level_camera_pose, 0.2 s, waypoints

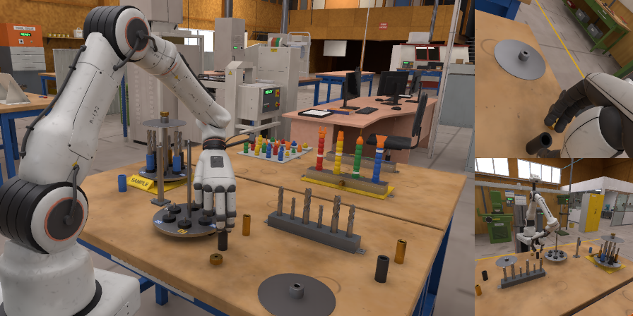R -24 454 946, 1 100 0, 12 -1 -99, 37, tips 21 36 177, 33 95 178, 9 95 178, -14 57 94, -30 56 85. Base. Camera 539, 1 28 96, 100 -3 0
R494614487501600500512499401037t500500500i500500500m500500500r500500500l500500500 B500500500

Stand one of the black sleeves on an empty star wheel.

R494620487500600499512499401024t500507500i500494500m500492500
